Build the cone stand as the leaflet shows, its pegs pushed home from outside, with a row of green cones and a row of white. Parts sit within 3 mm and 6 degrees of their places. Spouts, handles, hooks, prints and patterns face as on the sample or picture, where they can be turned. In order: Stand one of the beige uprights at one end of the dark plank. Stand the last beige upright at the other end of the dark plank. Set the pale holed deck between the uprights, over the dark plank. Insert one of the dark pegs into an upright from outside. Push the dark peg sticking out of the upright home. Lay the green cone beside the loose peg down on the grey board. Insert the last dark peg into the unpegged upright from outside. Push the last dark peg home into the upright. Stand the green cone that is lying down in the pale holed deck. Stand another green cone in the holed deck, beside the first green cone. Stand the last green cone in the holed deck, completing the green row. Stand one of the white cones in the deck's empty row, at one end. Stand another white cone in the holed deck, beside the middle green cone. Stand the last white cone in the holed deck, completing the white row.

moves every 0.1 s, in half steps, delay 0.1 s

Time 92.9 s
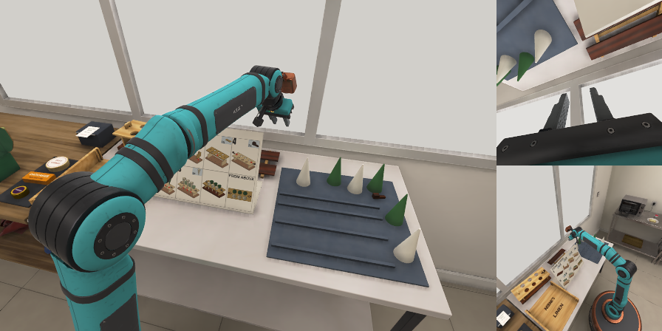C538 R533614460534580550413507548039

R645494447528506484500
R647496447527506484500
R645498446528504485500
R646500446528504485500
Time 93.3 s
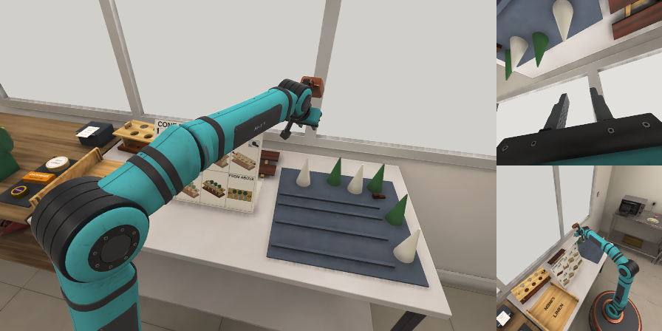C538 R555613453541569560414506551039

R644500446530504483500
R643504445530504483500
R643508444531504485500
R644516445529504486500
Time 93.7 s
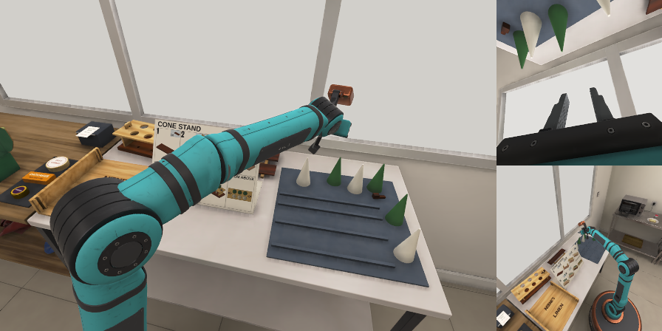C538 R580614444547554570416504553039

R642524445529504485500
R636532448529504485500
R625554452527502486500
R611574457525502487500
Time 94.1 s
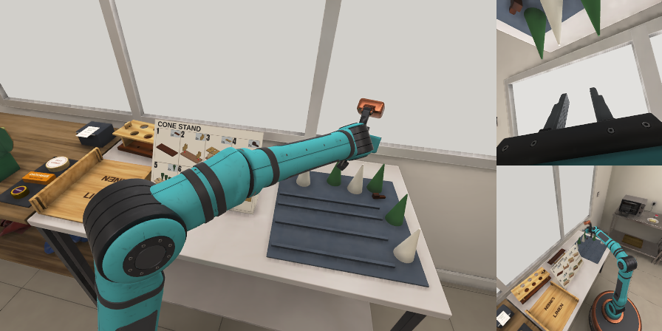C538 R599617437551541576416502555039

R586602466522502489500
R562618476518502490500
R542620487514502492500
R532610497
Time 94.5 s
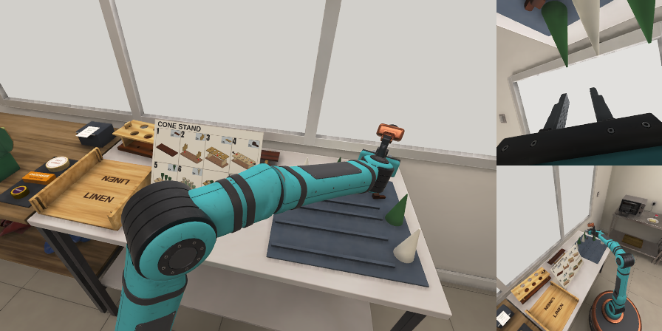C538 R615633431553528580417500555039

R525582507505502497500
R520554515
R512528513
hold
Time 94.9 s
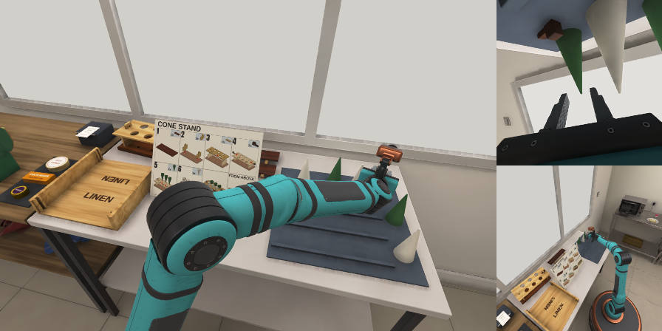C538 R619646432554525580417500556039

hold
hold
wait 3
R494496499
hold
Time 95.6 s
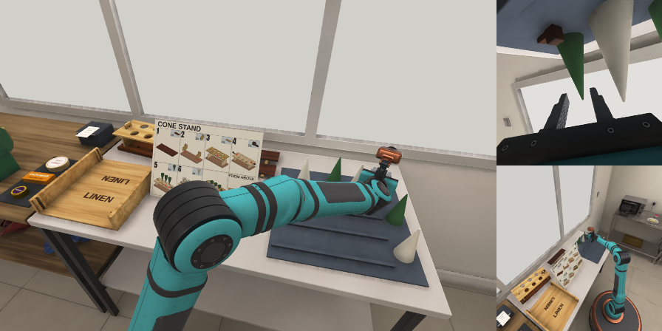C538 R620648433555525580417500556039

hold
hold
R497496500
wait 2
R503504508
R510514520502500499496
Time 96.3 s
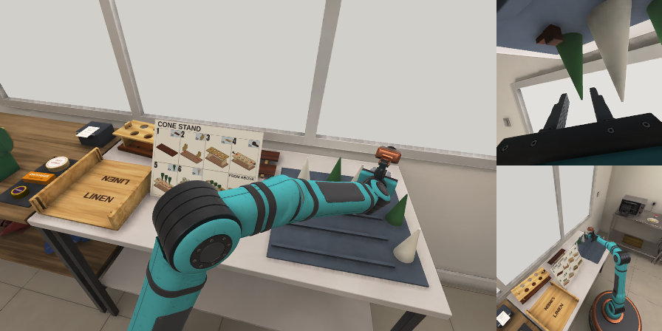C538 R620648434555525580417500556039

R517526530
R521530536502498499496
R521528532500498500496
R516520525500500500496
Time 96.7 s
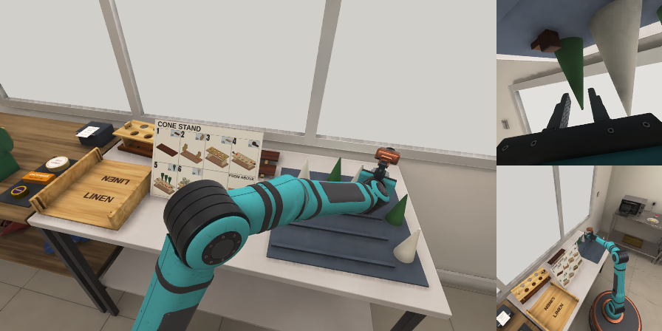C538 R623652438554524580417500556030

R508510514500500500496
R502504506500500500496
R501500502500500500496
hold
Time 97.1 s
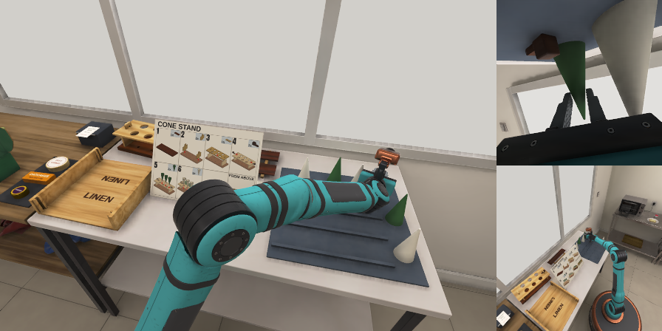C538 R624654441554524581417500556025

R500498500500500500497
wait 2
R499484498
R499466498
R496430498499500506500
R495398496498500511500
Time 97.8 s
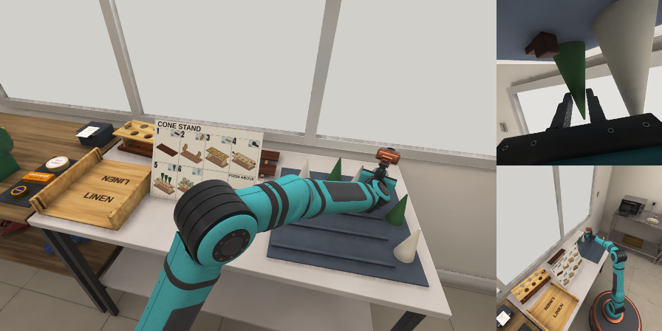C538 R625652441554524581417500556025

R492384496497502520500
R492382496496502525500
R490386493494502529500
R487390489491504536500
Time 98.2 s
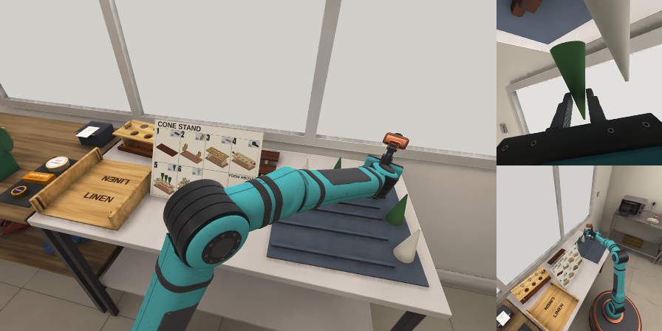C538 R624638441552530580417494556025

R481396484489506540500
R466402470487508544500
R448408457488510547500
R428420439487510548500
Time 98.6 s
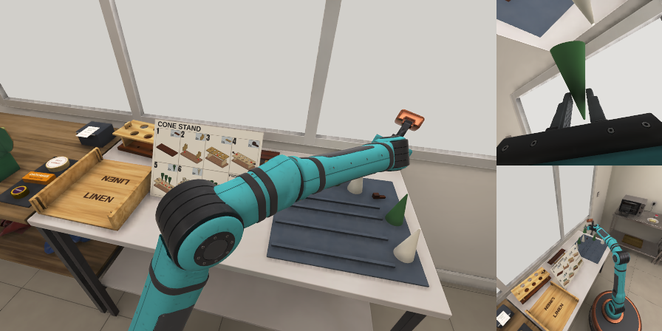C538 R621622439546543578421481558025

R412434429486512550500
R403452423483512551500
R396464418483512550500
R394476416481514549500
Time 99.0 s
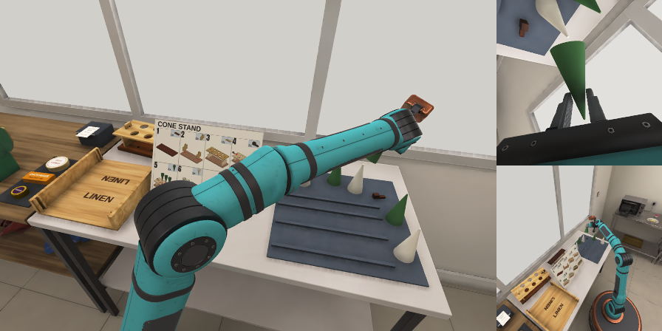C538 R610612430537559572431466564025

R390486415481514549500
R388492415481516550500
R386498415480516548500
R387504414478516548500
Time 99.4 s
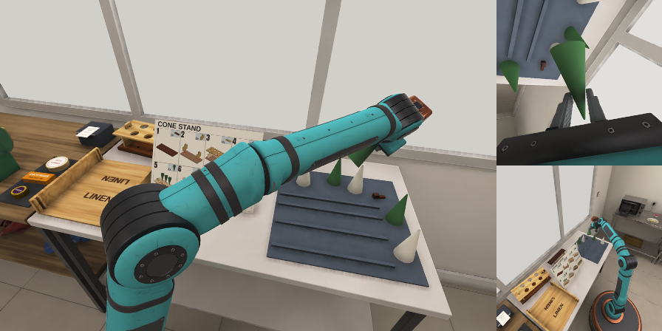C538 R594609417525573563446456572025

R386508414477518547500
R388516414476518546500
R387522416475518546500
R389532417475518544500
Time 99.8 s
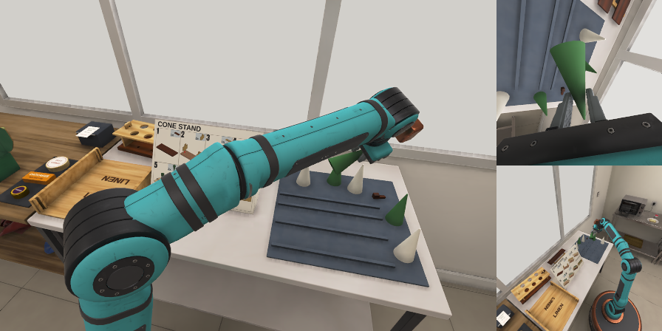C538 R577610404511584553465453581025

R393544418474520544500
R399560423473520542500
R407572430472520543500
R421590440471520542500
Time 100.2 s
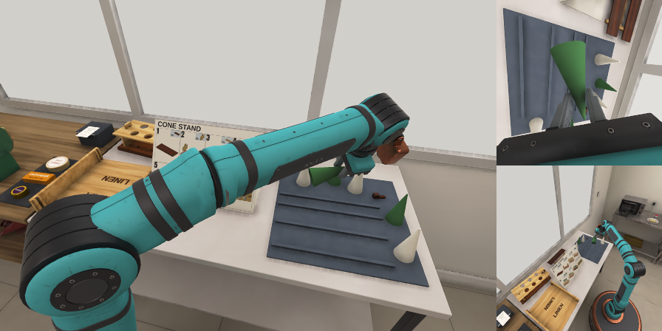C538 R561616392496591541485459590025

R433602450469520541500
R448614464467520538500
R463624475467520537500
R474630483467520537500
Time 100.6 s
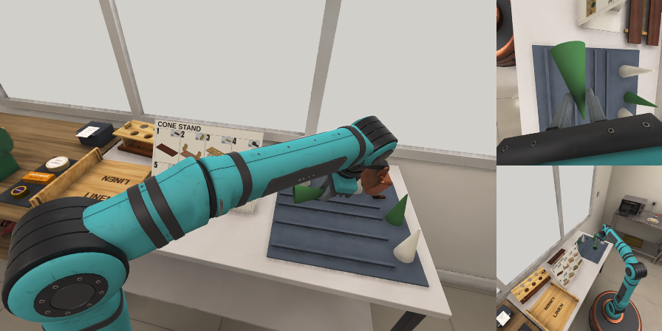C538 R550633383478594526504474597025

R481634487468520534500
R487638489471518529500
R489636491475514523500
R491622493482508515500
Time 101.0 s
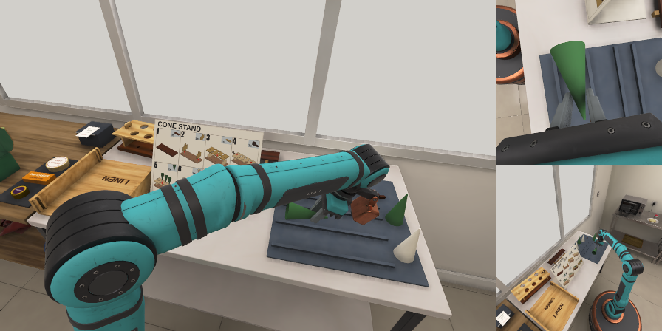C538 R548651381465592515517490598025

R493600495490504510500
R495572497
R497548496
hold
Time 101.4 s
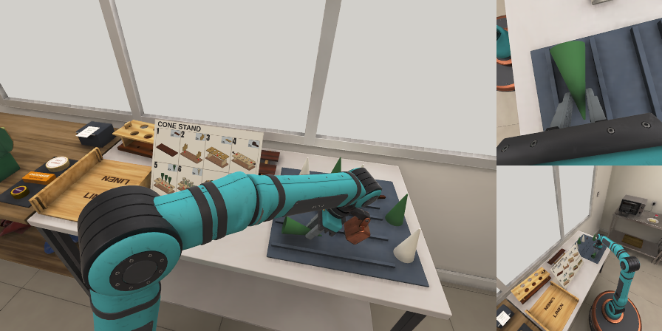C538 R547669381458590509521500598025

R498512498500500498511
hold
hold
hold
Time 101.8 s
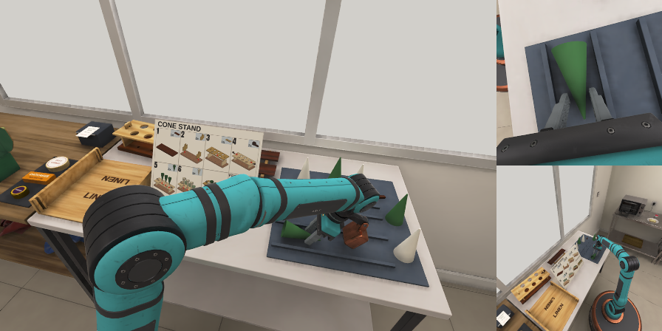C538 R547672381459591509521500598036

hold
hold
hold
R500484500
R505472503
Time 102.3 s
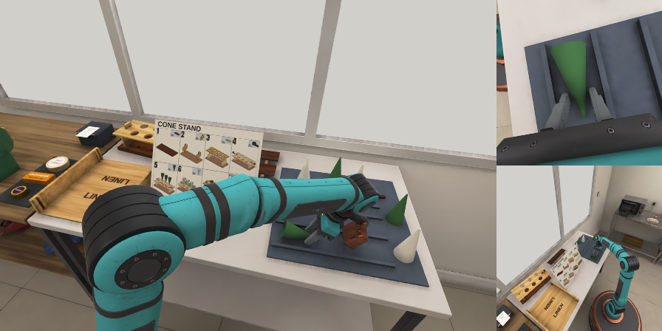C538 R547672381459591509521500598036

R528460517505490497500
R553456532511480492496
R567460540516470489500
R569464542518462487500
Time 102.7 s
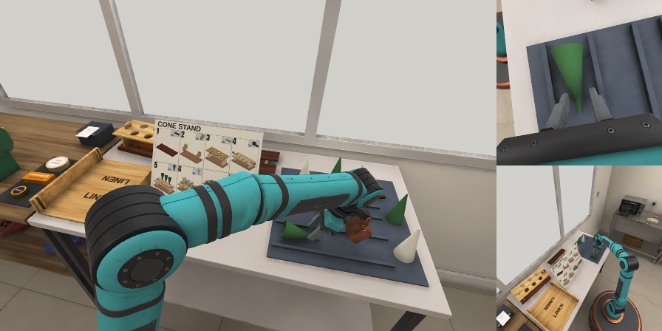C538 R551667383460591509515497599032

R563468539520458484500
R561470538519456483500
R560472538520456482500
R560474535519454483500
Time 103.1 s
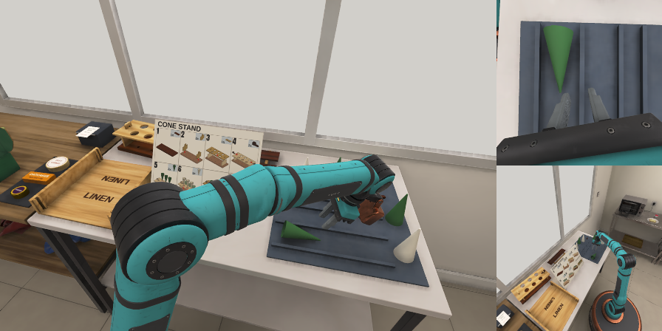C538 R562662390466593510493486599032

R560476535518454482500
R561478535518454481500
R561480538517454482500
R562480537516454482500
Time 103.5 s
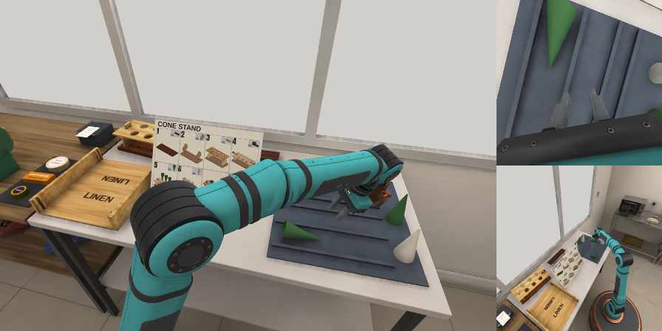C538 R570660395471595511471480593032

R561484537516454483500
R562486537514454480500
R562488537514454480500
R561490538513454480500
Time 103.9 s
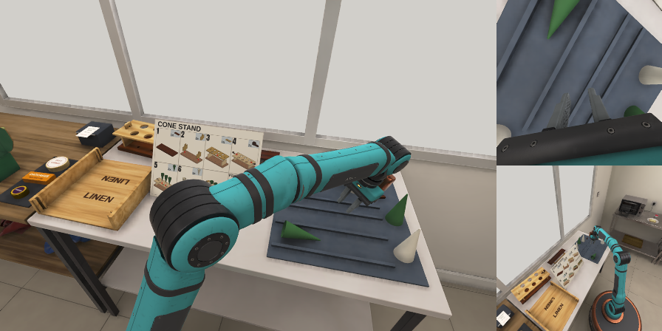C538 R580657401477596513447476581032

R562492537512452481500
R562496539512452481500
R563498538511452480500
R562500539510452481500
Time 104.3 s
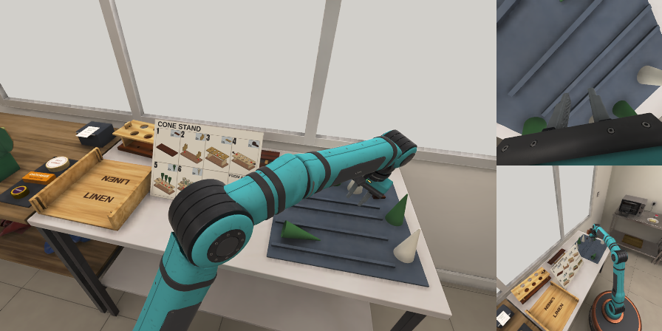C538 R589656407483598514426478564032

R563502538510452480500
R563504538509452480500
R562504539507454480500
R562506537506454480500
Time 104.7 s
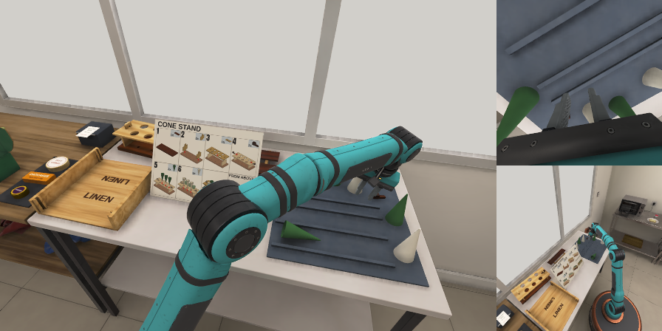C538 R599657413489598516410484541032

R562506538505452479500
R565508540506454479500
R573510544503458481500
R573516546503466485500
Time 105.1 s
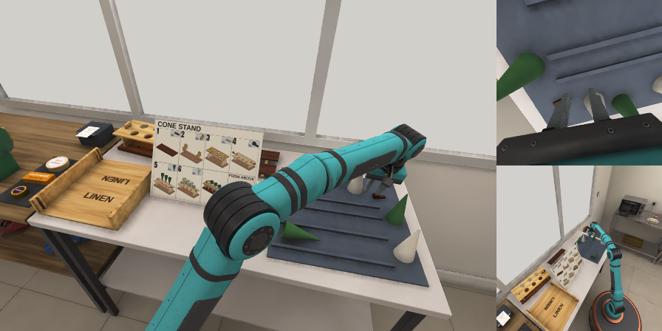C538 R609658419496599516402493517032

R555522538503476490500
R532526524502486494500
R510518512
hold
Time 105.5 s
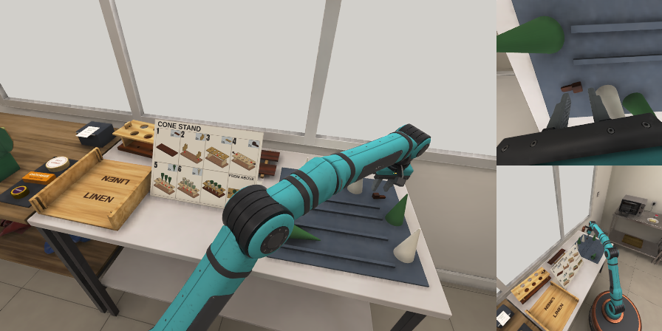C538 R619662425499598517400499502032

hold
hold
hold
hold
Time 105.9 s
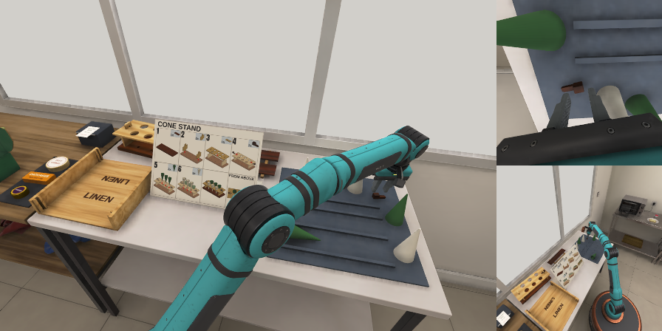C538 R619663426500598518400500501032

R500508500
R500518500
R502530502
R500536504
R498534504
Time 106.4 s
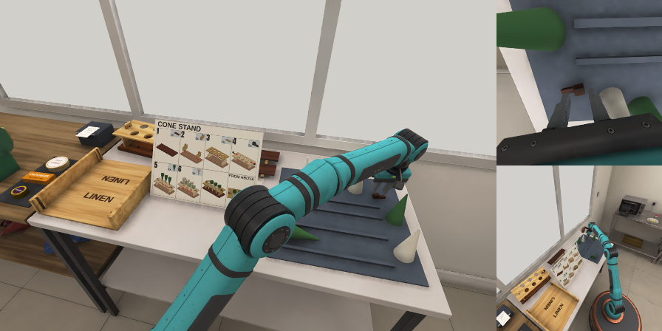C538 R620667426500598518400500501032

R498528504
R498516502
hold
hold
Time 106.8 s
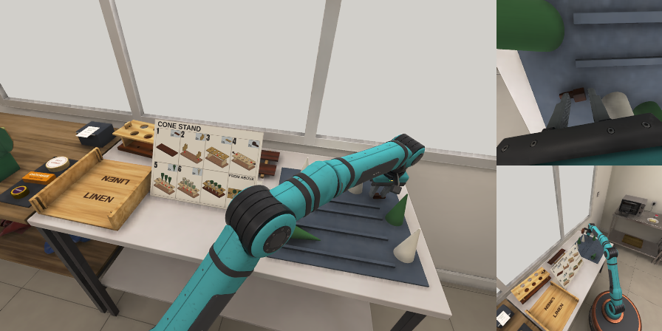C538 R620671427500598518400500501032

hold
R498498500500502498477
hold
hold
R498496498500500500500
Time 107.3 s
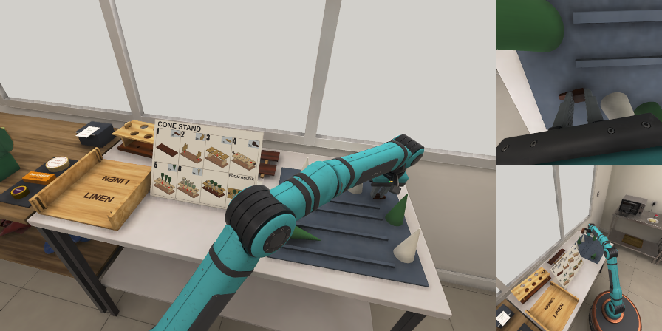C538 R620671427501598518400500502020

hold
hold
hold
R498482496
R498464494
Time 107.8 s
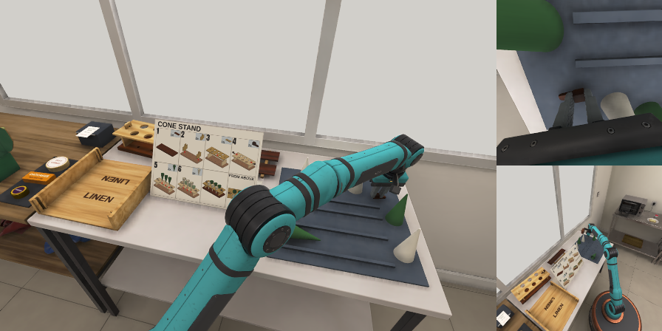C538 R620671427500598517400500501020

R494428492
R490396492
R484368496
R478356502
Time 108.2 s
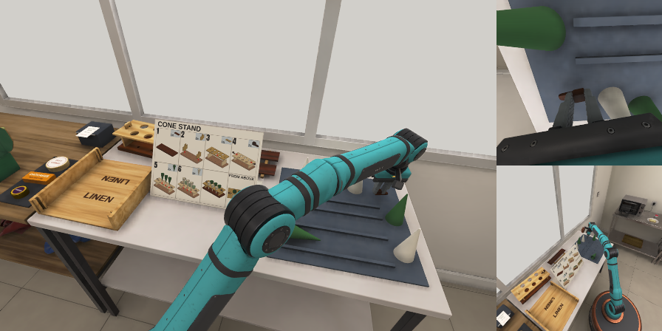C538 R620664426500598518400500501020

R458358511500502500500
R436370521500504500500
R407392532
R383416541500504500500
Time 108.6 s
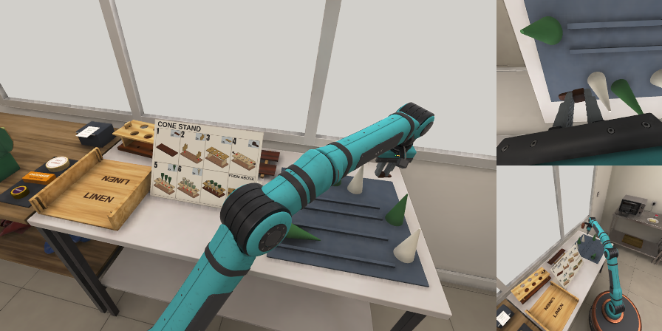C538 R615643427501598517400500502020

R368438547500504500500
R360452549500506500500
R356462550
R354470552500506500500
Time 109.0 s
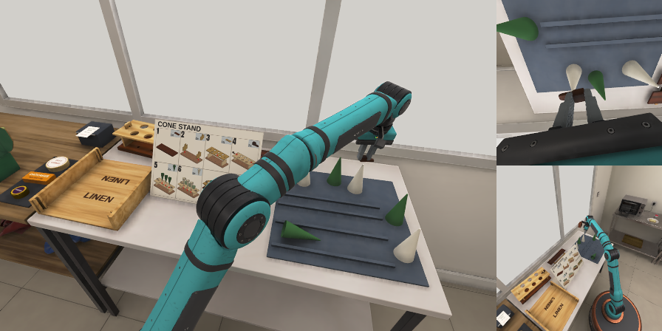C538 R594631435501599517400501505020

R353474551
R353478552500506500500
R351480551500506502500
R352482552500506502500
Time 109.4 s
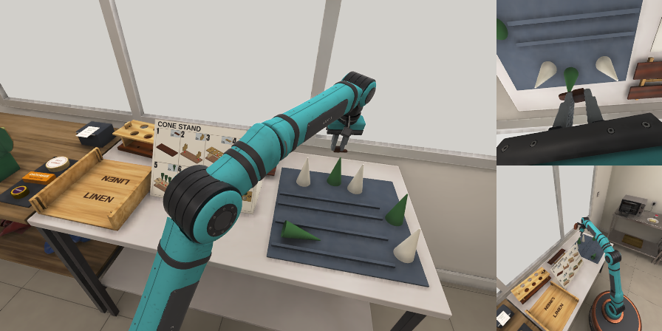C538 R575628442502599517400501507020

R352484551502506502500
R352486551502506500500
R351488552
R351488551500506500500
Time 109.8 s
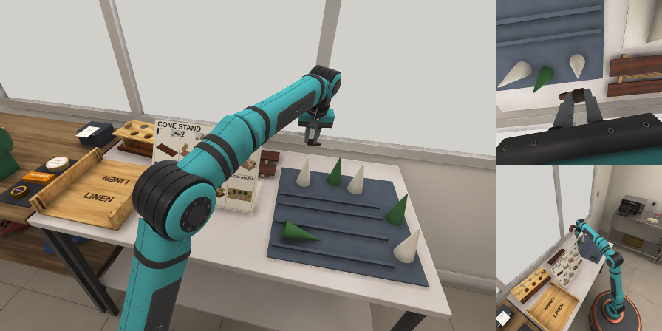C538 R550626451502599517401500511020

R351490552
R351490551500506500500
R352492552
R352492551500506500500
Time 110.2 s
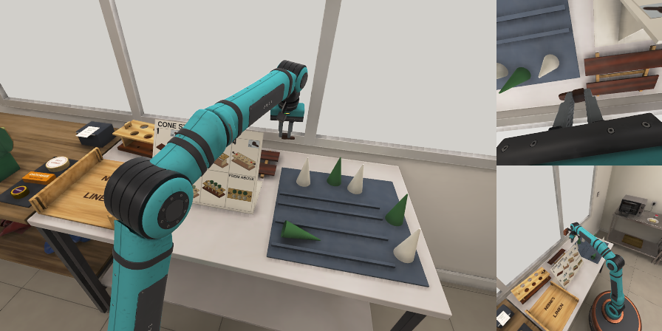C538 R530625459503599517401501513020

R352492552500506502500
R352494551500506502500
R353494553502506502500
R351496552502506500500
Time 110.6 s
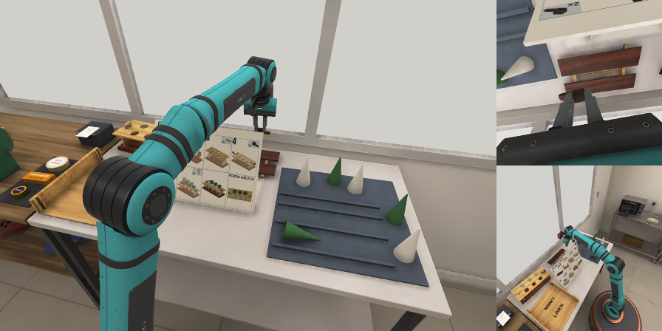C538 R508624467503599516401501517020

R351496552
R351496551500506500500
R353496552
R353496552500506502500
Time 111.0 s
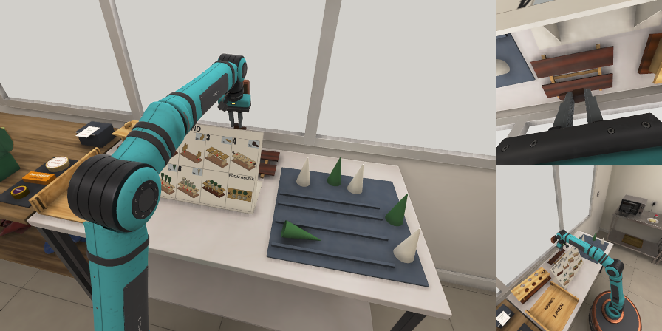C538 R485624475504598517402501519020

R354498552500506502500
R352498551
R354498552500506502500
R354498551
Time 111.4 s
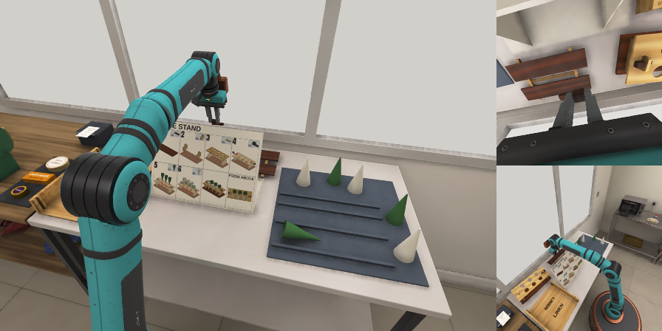C538 R463624483504599516403501523020

R354500552500506500500
R354500551502506500500
R352500551502506499500
R354500552501506502500
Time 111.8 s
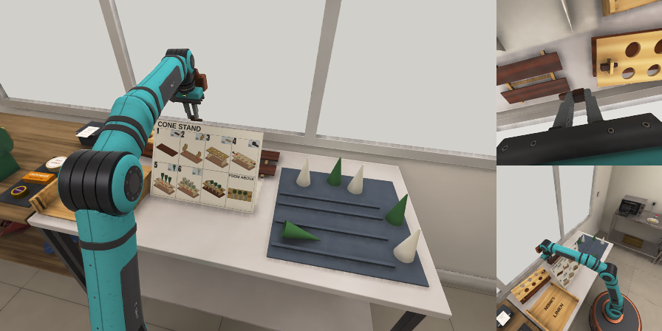C538 R438624493505599516403501526020

R354500551501506502500
R355502552
R355502551500506500500
R354504550
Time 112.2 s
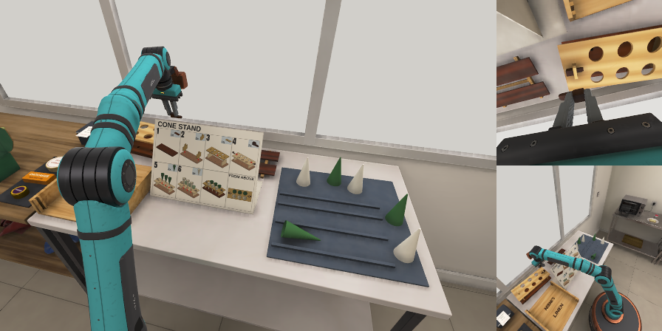C538 R418625500505598516404501528020

R355504551500506500500
R355506551501506502500
R355506551501506502500
R357506550
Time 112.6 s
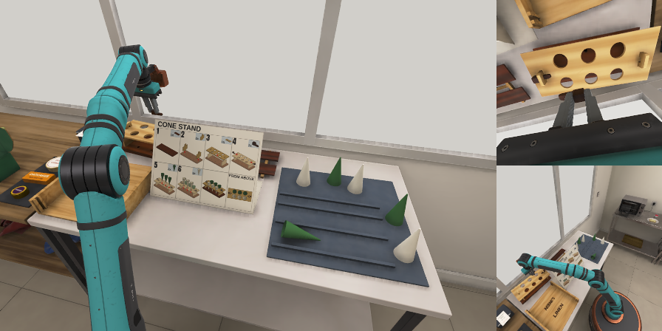C538 R396626508506599516405501531020

R356508550501504502500
R357512550503504501500
R356516549500504500500
R358524549500504500500
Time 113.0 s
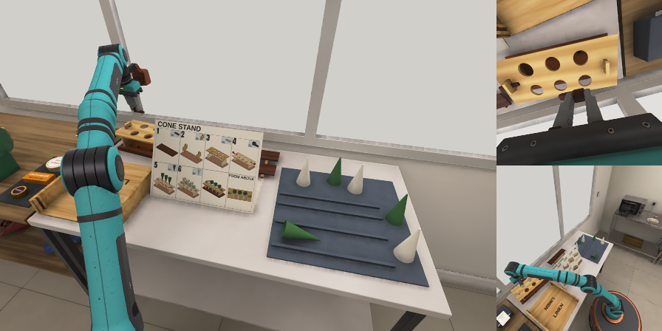C538 R371627517506598516406500534020

R369542544500504500500
R386566538
R420586526
R450594515
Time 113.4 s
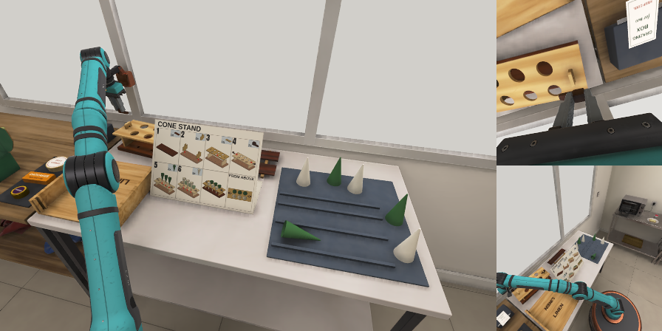C538 R353633524507598516407501536020

R481582505
R497562497
R502536495
hold
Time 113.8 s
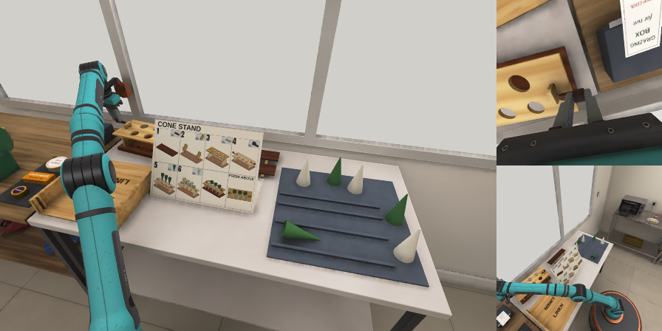C538 R347647526507598516407501536020

hold
hold
hold
hold
